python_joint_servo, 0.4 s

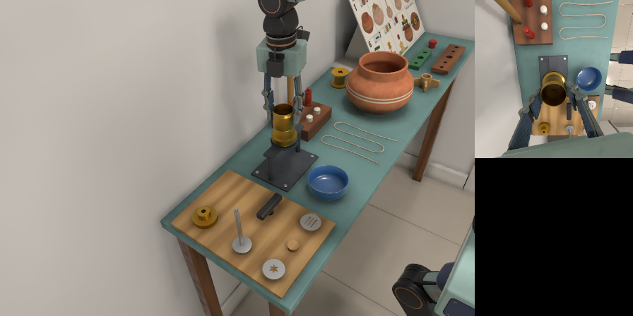R joints 24 31 22 91 -13 60 -102, 550 -67 183, 0 0 -100, -97 -24 0, 53. Torso joints 292. Base. Camera 123 541 724, 52 -52 -67, -77 -63 -11
arm.servo_j([0.412, 0.543, 0.390, 1.596, -0.227, 1.050, -1.775])
arm.gripper.move(0.053)
torso.move(0.292)
base.move(0.000, 0.000, 0.000)

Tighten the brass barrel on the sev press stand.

arm.servo_j([0.273, 0.519, 0.198, 1.602, -0.117, 1.033, -0.984])
arm.gripper.move(0.045)
